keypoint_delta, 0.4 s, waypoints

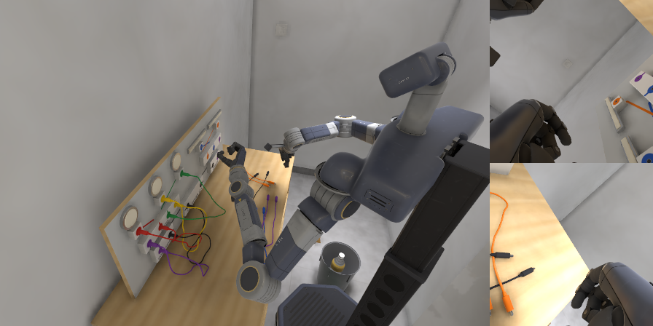R 205 735 996, 14 99 2, -12 0 99, 11, tips 17 28 107, 18 65 107, 6 44 74, -10 40 66, -22 39 59. L -71 581 881, -72 -19 67, -68 0 -73, 11, tips 17 -29 107, 18 -66 108, 6 -43 75, -10 -40 67, -21 -39 60. Base. Camera 878, 1 59 80, 100 -2 0

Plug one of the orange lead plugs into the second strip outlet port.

R468551520482499481514499486t500500500i500500500m500500500r500500500l500500500 L500500500t500500500i499500500m500500500r500500500l500500500 B500500500
